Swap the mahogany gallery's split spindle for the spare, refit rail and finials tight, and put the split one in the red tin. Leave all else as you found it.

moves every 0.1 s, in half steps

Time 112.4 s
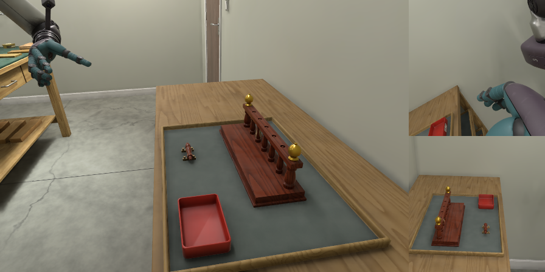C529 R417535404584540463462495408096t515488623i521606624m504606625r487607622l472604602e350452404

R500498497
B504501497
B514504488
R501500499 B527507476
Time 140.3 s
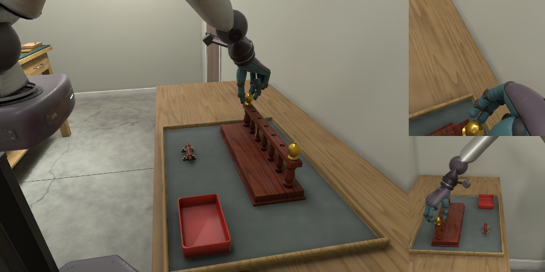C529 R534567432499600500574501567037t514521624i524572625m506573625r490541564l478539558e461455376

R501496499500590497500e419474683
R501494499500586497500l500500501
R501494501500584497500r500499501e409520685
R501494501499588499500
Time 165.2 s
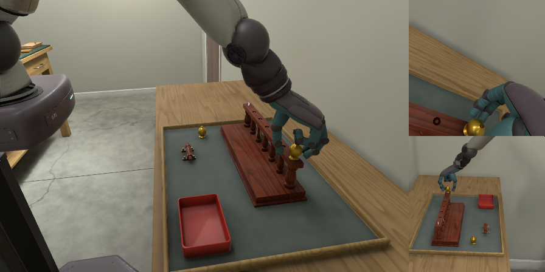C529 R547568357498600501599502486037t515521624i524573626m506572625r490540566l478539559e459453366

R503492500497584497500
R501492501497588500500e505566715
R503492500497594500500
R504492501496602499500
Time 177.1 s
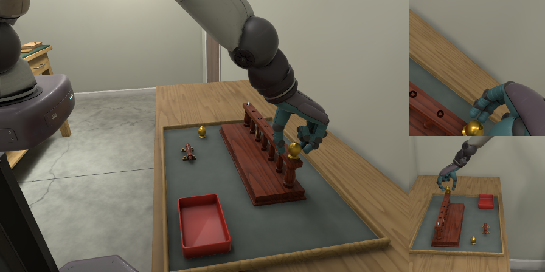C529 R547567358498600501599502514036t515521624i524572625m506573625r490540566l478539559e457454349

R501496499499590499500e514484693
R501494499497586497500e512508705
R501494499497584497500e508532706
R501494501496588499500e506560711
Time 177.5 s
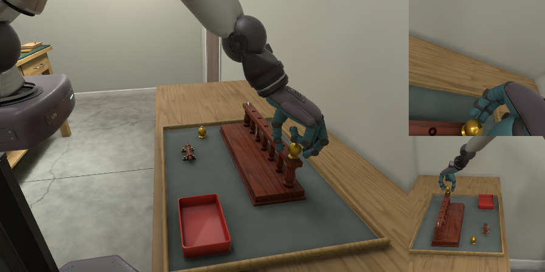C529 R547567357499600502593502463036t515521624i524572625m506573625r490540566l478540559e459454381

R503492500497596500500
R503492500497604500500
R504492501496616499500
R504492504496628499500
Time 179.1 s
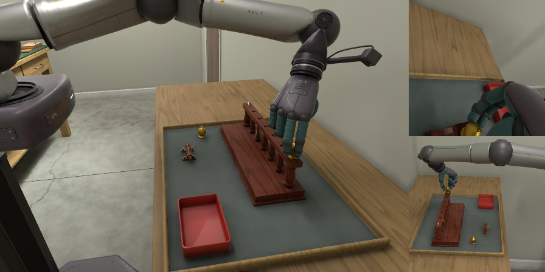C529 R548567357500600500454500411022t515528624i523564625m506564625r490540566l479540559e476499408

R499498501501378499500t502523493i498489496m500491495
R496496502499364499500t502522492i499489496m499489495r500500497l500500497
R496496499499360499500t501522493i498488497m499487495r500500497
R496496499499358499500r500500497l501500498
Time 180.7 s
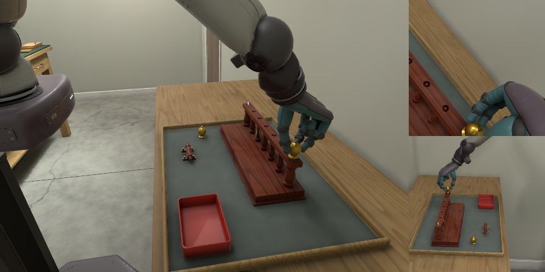C529 R547567358499600499583501556018t515530623i524562625m505564625r490543556l478542551e456458340

R498494496504360498500
R498494496503360500500e557610460
R498494496501360499500
R498494496501360499500
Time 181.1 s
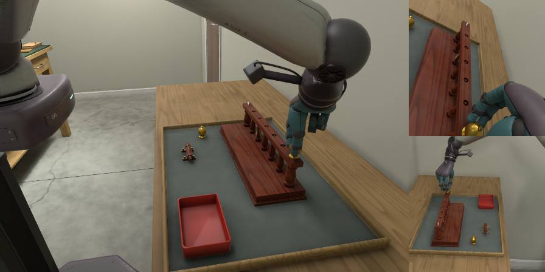C529 R547567357500600500515500599018t515530623i524562625m505564625r490543556l478542551e464476330

R498496496501362499500
R496494496501396501500
R494494497500442503500
hold
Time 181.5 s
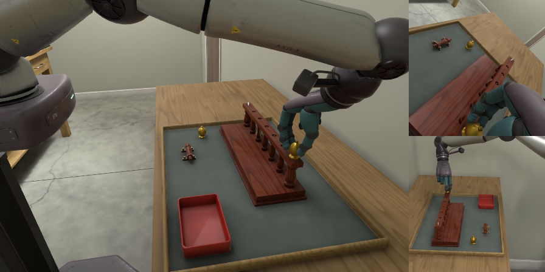C529 R547567357500600501461499592017t515531623i524562625m505564625r490543556l478542551e476493338

hold
hold
hold
R499496501500498500500t500513496i499493498m501492497
R499496501500506500500t500502500i500499500m500499500
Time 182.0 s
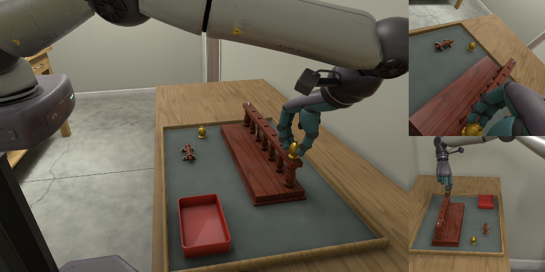C529 R547566357499600500460499592018t515530623i524562625m506564625r490543556l478542551e476494339

R499496501499544499500t500498500i500502500m500502500
R499496501499588499500t500497500i500504500m499504500
R496496502500620500500t500494500i500508500m500507500r500499501l500499501
R496498502501634499500t500493500i499509500r500499502l500500503
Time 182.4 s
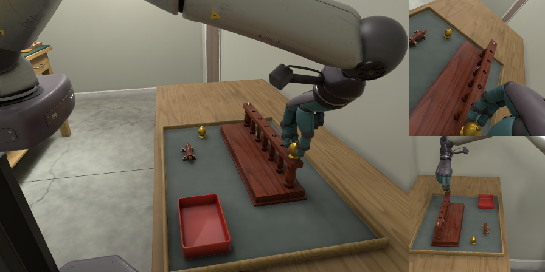C529 R547566357500600499498501600027t515526624i524567625m505569625r490543556l478542551e469483332

R494498503501638499500t500495500i499506500r500498506l501498505
R497500503500640500500m501501500r500499504l500499503
R497500503500638500500r500497504l501498503e453396560
R497500503500636500500t500500501i500499500r500498503l501499503
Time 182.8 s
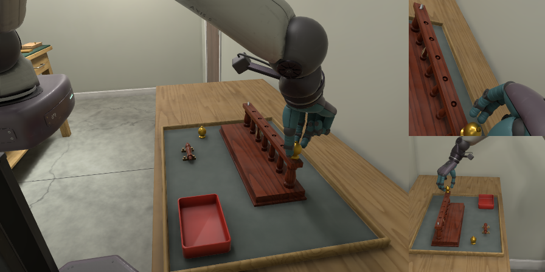C529 R547566358499600500571501570036t515521624i524573625m506572625r490540561l478540556e458464333

R497500500499624499500r500499503l501499503
R497498500499612499500
R499498499499600499500r500501502l500500502
R500496500499594499500e513482695
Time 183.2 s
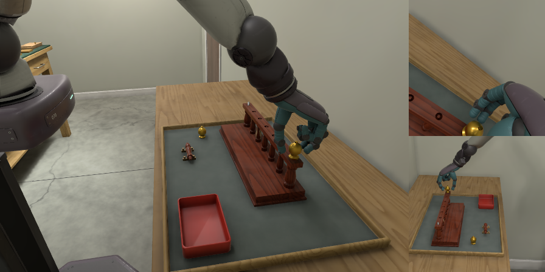C529 R547567358498600501600502509036t515522625i524572625m506572625r490539565l479539559e457453356

R501496501499588499500
R501494501496586499500e511532712
R501496501497590500500r500500501
R501494501496596499500e503594714
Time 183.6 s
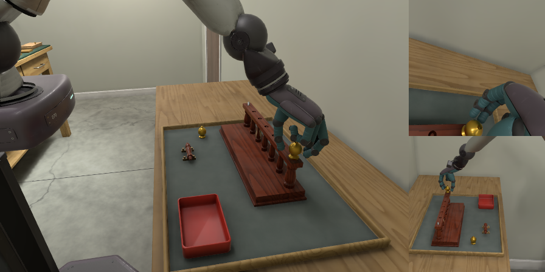C529 R547567357499600502591502458036t515522625i524572625m506572625r490540566l479539560e460456390

R501492501496606499500
R503490503496618499500
R504492504497628500500
R504494504496634502500
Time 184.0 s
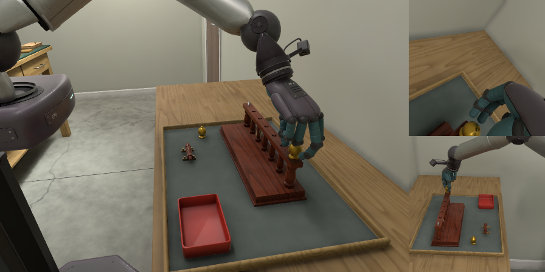C529 R547566357500600502545502411036t515522625i524572625m506572625r490540566l479539560e461478418

R500498503496638502500t500503499m500499499
R497500500497638503500t501510498i500497500m500496499r500500499l500500499
R496502499497626503500t500502500i500499500m500499500r500501500
R496500499499586504500t501509498i500495499m500496499r500501498l500500498
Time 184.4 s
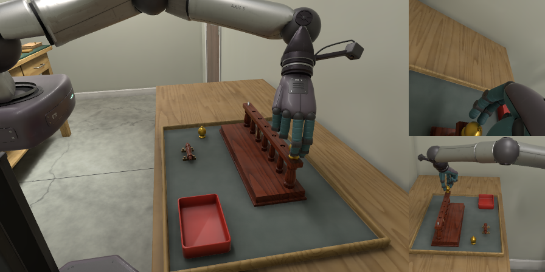C529 R548566357501600501468501405028t515528624i524570625m506570625r490540566l478539559e472496414

Rt500501501i500494500m500494501r500500501l501500500
R496498502500514503500t500502501i500491501m500491501r500500501
R494498500500504500500t500502500i500501500m500501500r500499500
R497500500t501512496i499499498m499498497r500500497l500501498
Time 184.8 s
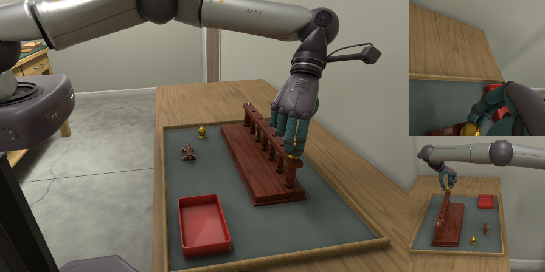C529 R548566357500600500450500414022t516528625i524564626m507565626r490540566l479539559e476500408

R499502501500486500500t501521492i499495497m499494495l500500497
R499500499500446500500t501515494i499495498m500494497r500500497l501500497
R496498499500404500500t500514495i499494498r500500497l501500498
R496498499500374500500t500510497i499496499m500495499r500500497l501501498
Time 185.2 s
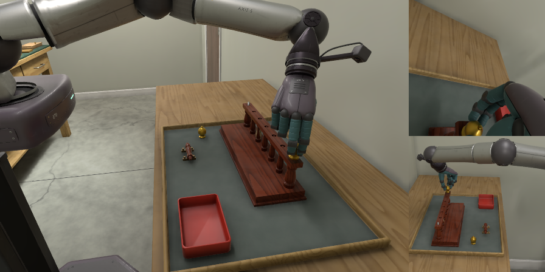C529 R548566358500600501473501404019t516532623i523565624m506566624r490540562l479539556e471496415

R496498499500364500500t500511497r500500497l500500498
R497498497499362499500t500514496i499495499m500493498r500500497l500500498
R497500497499366499500t500517494i499493498m500492497l500500498
R497500497499376499500t500519493r500501498l500501498
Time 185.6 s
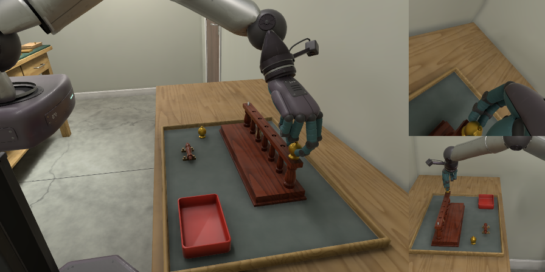C529 R548566358499600501550501414019t516532623i523565624m506566624r491540559l479540553e461476417

R497500497499388499500
R497500497500398497500t500521493i499491498m500490497r499501498l500501499
R498500496501404499500r499501499l500501499e495414296
R500500497501410499500
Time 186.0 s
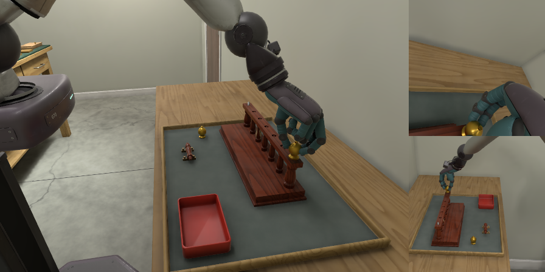C529 R547566358499600500592501460018t516532623i523564624m506566624r490541557l478541551e459456390

R500500497501412499500r500502499l500501499e491472287
R500500497501410499500e488496292
R500498497504408498500
R500498497504400498500e490544322
